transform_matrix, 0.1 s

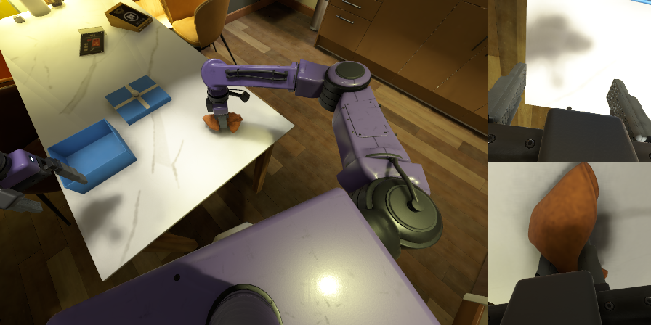R 557 -124 779, 0 0 -100, 97 -26 0, 20. L 400 338 912, 0 0 -100, 33 -94 0, 94. Base. Head -23 63. Camera 109 -25 1317, 42 -18 -89, -39 -92 0
right matrix: 0.259 0.966 -0.001 0.557 0.966 -0.259 0.002 -0.124 0.001 -0.001 -1.000 0.779; gripper: 0.020
left matrix: 0.944 0.331 -0.002 0.400 0.331 -0.944 -0.002 0.338 -0.002 0.001 -1.000 0.912; gripper: 0.094
base: 0.000 0.000 0.000
head: -0.400 1.100

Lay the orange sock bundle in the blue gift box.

right matrix: 0.260 0.966 -0.001 0.557 0.966 -0.260 0.002 -0.125 0.001 -0.002 -1.000 0.832; gripper: 0.017
left matrix: 0.944 0.331 -0.001 0.399 0.331 -0.944 -0.002 0.338 -0.001 0.002 -1.000 0.913
